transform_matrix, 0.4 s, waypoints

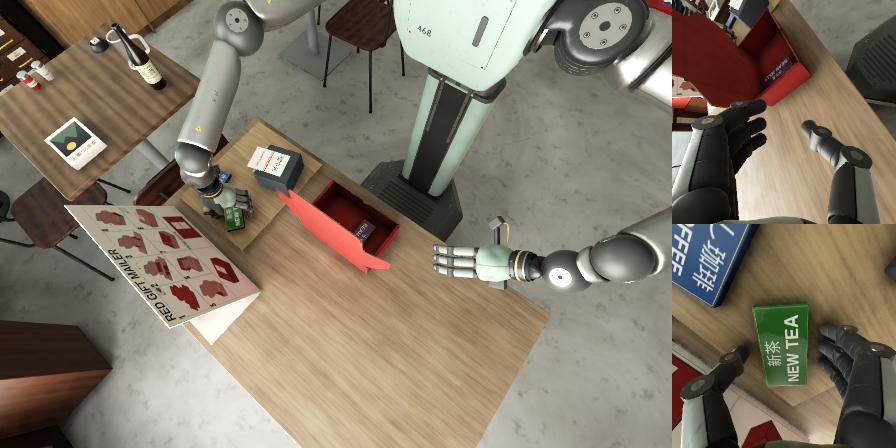R 673 -309 28, 1 0 -100, -82 58 -1, 81, tips 0 -50 145, 23 49 146, 0 48 146, -23 49 147. L 439 270 173, 19 -72 -67, -70 38 -61, 40, tips 0 30 145, 23 -28 147, 0 -28 146, -23 -28 147. Base. Camera 729 229 894, -24 -28 -93, -64 77 -6
right matrix: -0.578 -0.816 0.011 0.673 -0.816 0.578 -0.001 -0.309 -0.005 -0.009 -1.000 0.028; gripper: 0.081; thumb: 0.000 -0.050 0.145; index: 0.023 0.049 0.146; middle: 0.000 0.048 0.146; ring: -0.023 0.049 0.147
left matrix: -0.690 -0.699 0.187 0.439 -0.580 0.379 -0.721 0.270 0.433 -0.606 -0.667 0.173; gripper: 0.040; thumb: 0.000 0.030 0.145; index: 0.023 -0.028 0.147; middle: 0.000 -0.028 0.146; ring: -0.023 -0.028 0.147
base: 0.000 0.000 0.000

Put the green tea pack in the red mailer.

right matrix: -0.583 -0.813 0.013 0.673 -0.813 0.583 -0.002 -0.309 -0.006 -0.012 -1.000 0.028; gripper: 0.073; thumb: 0.000 -0.044 0.145; index: 0.023 0.044 0.146; middle: 0.000 0.043 0.146; ring: -0.023 0.044 0.147
left matrix: -0.690 -0.699 0.187 0.439 -0.580 0.380 -0.721 0.270 0.433 -0.606 -0.668 0.173
